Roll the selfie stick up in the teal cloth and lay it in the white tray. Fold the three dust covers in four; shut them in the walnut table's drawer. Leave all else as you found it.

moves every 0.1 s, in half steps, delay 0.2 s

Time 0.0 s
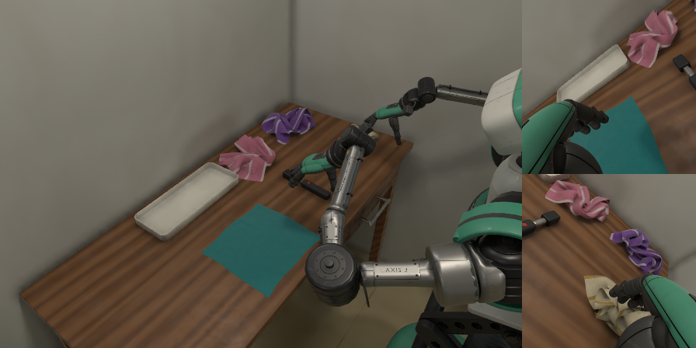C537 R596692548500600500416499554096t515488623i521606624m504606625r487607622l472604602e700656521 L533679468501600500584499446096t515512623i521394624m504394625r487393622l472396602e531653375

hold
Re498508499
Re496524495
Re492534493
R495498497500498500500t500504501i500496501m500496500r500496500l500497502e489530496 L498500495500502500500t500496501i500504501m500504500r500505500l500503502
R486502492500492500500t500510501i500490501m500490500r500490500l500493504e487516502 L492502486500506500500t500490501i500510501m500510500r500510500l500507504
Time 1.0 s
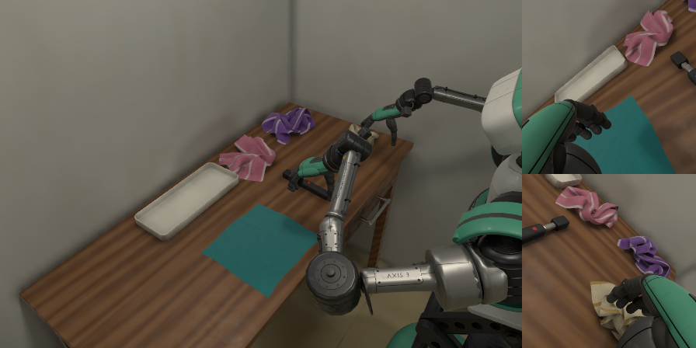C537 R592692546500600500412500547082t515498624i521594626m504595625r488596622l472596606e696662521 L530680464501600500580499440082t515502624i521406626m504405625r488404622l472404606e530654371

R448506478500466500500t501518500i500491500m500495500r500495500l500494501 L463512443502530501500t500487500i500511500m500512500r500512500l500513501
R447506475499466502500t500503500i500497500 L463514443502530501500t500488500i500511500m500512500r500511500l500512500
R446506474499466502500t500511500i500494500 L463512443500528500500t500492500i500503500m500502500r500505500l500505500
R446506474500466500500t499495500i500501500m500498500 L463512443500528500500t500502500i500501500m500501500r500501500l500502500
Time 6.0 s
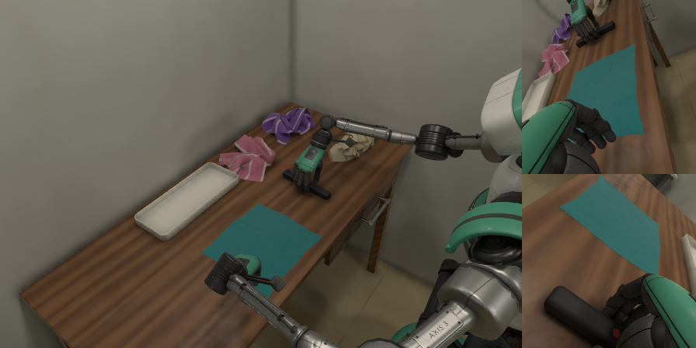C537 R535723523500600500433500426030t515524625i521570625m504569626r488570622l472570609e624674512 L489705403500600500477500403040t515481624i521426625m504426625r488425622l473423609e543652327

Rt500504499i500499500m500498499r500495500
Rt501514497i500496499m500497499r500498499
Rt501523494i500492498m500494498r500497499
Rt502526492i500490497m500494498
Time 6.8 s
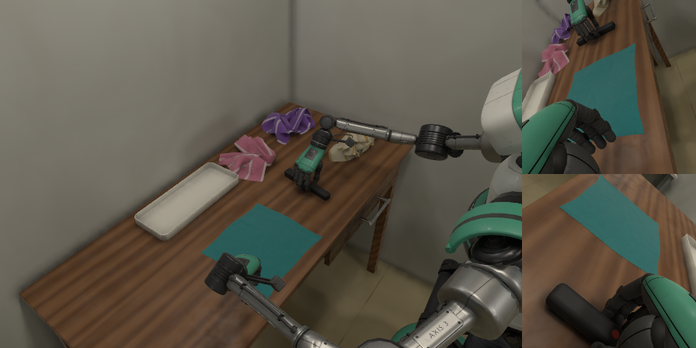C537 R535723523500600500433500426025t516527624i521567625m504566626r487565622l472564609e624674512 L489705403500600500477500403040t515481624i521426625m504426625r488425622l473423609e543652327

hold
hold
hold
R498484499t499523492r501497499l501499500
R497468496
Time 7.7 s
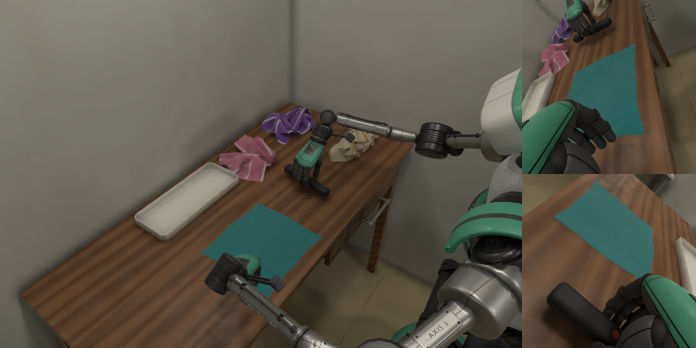C537 R534716522500600500432500427025t516527624i520567625m503566625r488565622l473563609e625673513 L489705403500600500477500403040t515481624i521426625m504426625r488425622l473423609e543652327

R478490453500526500500
R476496450501530503500e509516496
R474498449501530503500t498523493l500499500e507514495
R474498449500530500500
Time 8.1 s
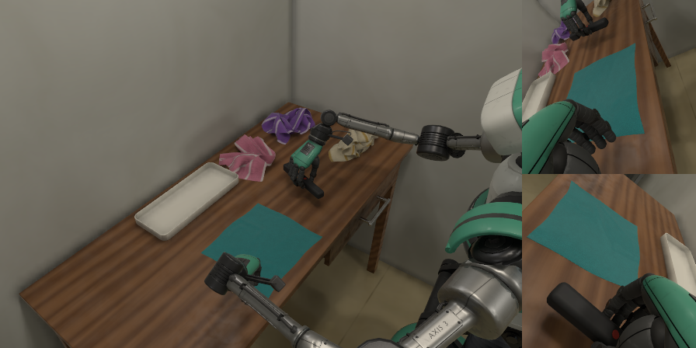C537 R529712513501600500421500439025t516527624i520567625m503566625r488565622l473563609e626675513 L489705403500600500477500403040t515481624i521426625m504426625r488425622l473423609e543652327

R475500447500532500500
R474498449500532500500
R474498449500530500500
R475498447502530501500 L502498501
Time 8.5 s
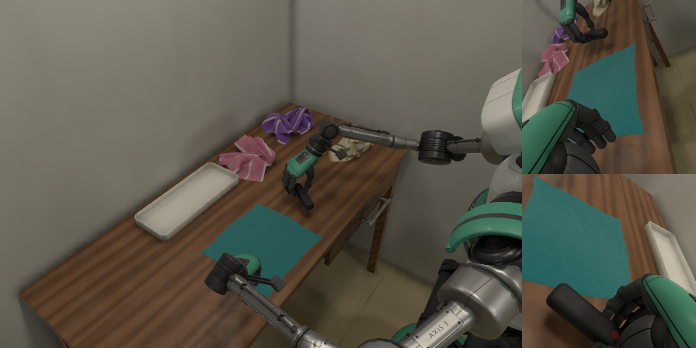C537 R523712502500600500409500459025t516527625i520567625m503566625r488565622l472563609e626678511 L489705403500600500477500403040t515481624i521426625m504426625r488425622l473423609e543652327

R475498447501530503500
R474498449500530500500
R474496449500530500500
R474496449502530501500
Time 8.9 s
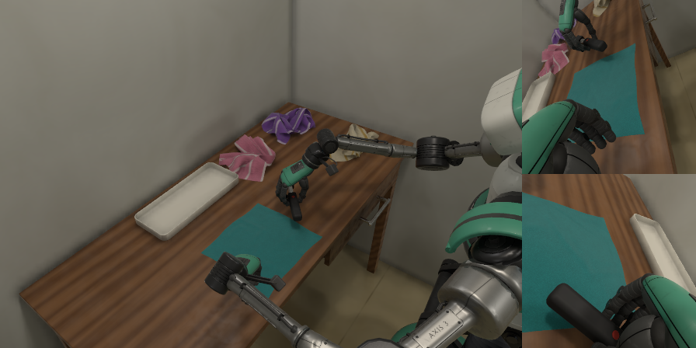C537 R517712491500600500402500481025t516527625i520567625m503566625r488565622l472563609e623680506 L489705403500600500477500403040t515481624i521426625m504426625r488425622l473423609e543652327

R475498447502532501500
R475498447500532500500
R474496449500530500500
R474498449502530501500t497523492m501492497l500499500
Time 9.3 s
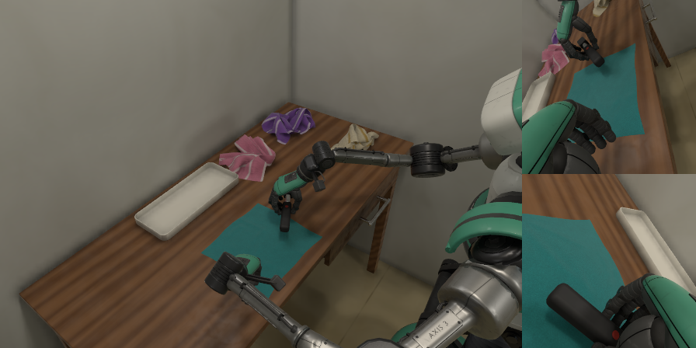C537 R512712479500600500400500505025t516527625i520567625m503566625r488565622l472563609e617681499 L489705403500600500477500403040t515481624i521426625m504426625r488425622l473423609e543652327

R475498447502530501500
R477498448502530501500e464480462
R476496450502530501500e462466469
R475500451500530500500e460458468
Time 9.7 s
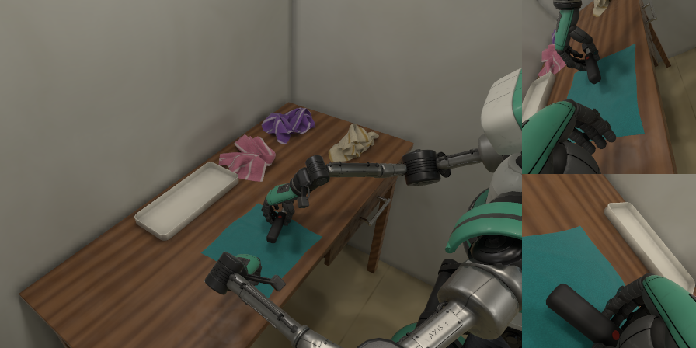C537 R506712468500600500404500527025t515527624i520567625m504566625r488565622l472563610e610680489 L489705403500600500477500403040t515481624i521426625m504426625r488425622l473423609e543652327

R476508452499528502500e463462463
R478516458501524503500e470468460
R483526465502516501500e477476464
R489530475500510500500e484482471
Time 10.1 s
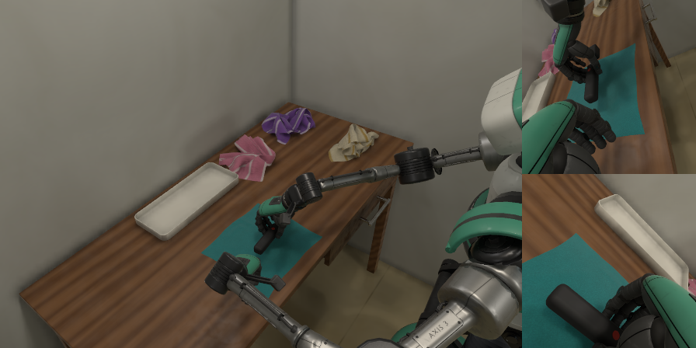C537 R500713457500600500412500547025t515527624i520567625m504566625r488565622l472563610e601673482 L489705403500600500477500403040t515481624i521426625m504426625r488425622l473423609e543652327

R493522487e491488483
R497510494500502500500e494490494
hold
hold
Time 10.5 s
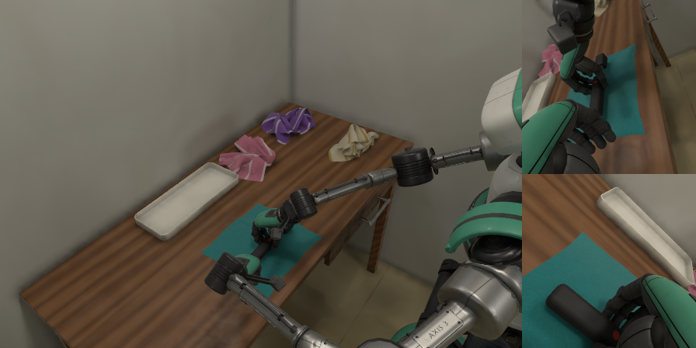C537 R498719453500600500415500553025t515527624i520567625m504566625r488565622l472563610e597668475 L489705403500600500477500403040t515481624i521426625m504426625r488425622l473423609e543652327

hold
Ri501489497
R500500500
R500502500
R501506498e499496502
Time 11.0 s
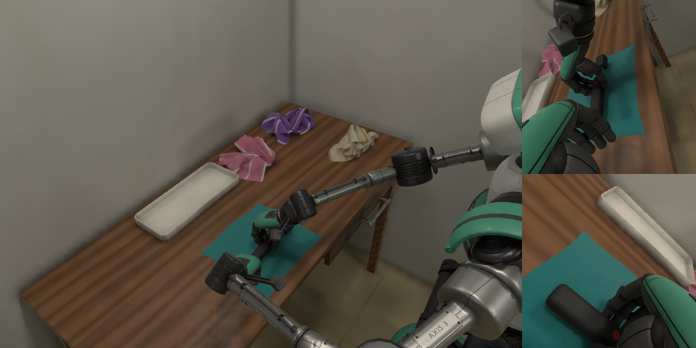C537 R498719452500600500415500553025t515527624i521567625m504566625r488565622l472563610e597668475 L489705403500600500477500403040t515481624i521426625m504426625r488425622l473423609e543653327

R501508498e499492502
R500508500500502500500e497492501
R500508500e498494499
R500510500e498496499
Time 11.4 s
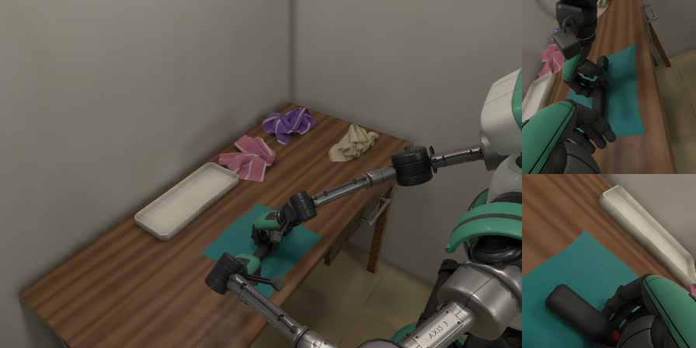C537 R498720452500600500415500553025t515527624i522567625m504566625r488565622l472563610e597667475 L489705403500600500477500403040t515481624i521426625m504426625r488425622l473423609e543652327

R498508499e498494499
R500506500e498494499
Re499496502
hold
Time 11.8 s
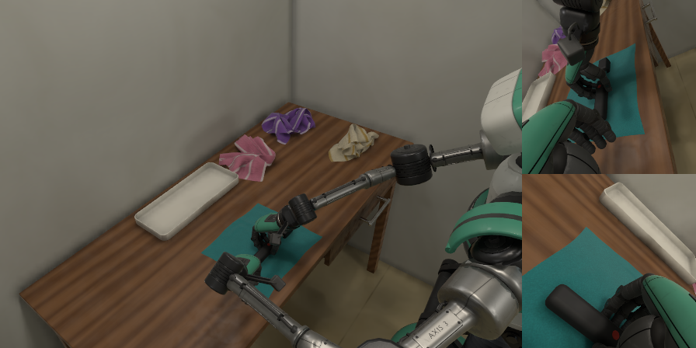C537 R497723452500600500416500554025t515527624i522567625m504566625r488565622l472563610e596666475 L489705403500600500477500403040t515481624i521426625m504426625r488425622l473423609e543653327

R500500500
Rt499524493i499489497m500493498r500496499
Rt499522493
Rt499511497i500495499m500497499r500498499l500499500
Rt500499500i501500500m501500500r501500500l500501500
